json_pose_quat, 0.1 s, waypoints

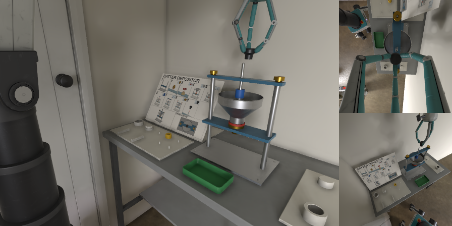R 476 -462 399, -4 2 -100, 60 -80 -4, 30, tips 0 -21 198, 19 11 198, -19 10 198. Base. Camera -224 -468 402, 88 36 -32, 38 -93 0
{"arm": {"position": [0.476, -0.462, 0.399], "rotation": [0.016, -0.948, -0.319, 0.018], "gripper": 0.030, "thumb": [0.000, -0.021, 0.198], "index": [0.019, 0.011, 0.198], "middle": [-0.019, 0.010, 0.198]}, "base": [0.000, 0.000, 0.000]}

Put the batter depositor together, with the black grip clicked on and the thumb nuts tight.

{"arm": {"position": [0.478, -0.460, 0.399], "gripper": 0.015, "thumb": [0.000, -0.001, 0.192], "index": [-0.008, -0.006, 0.187], "middle": [0.008, -0.006, 0.187]}}
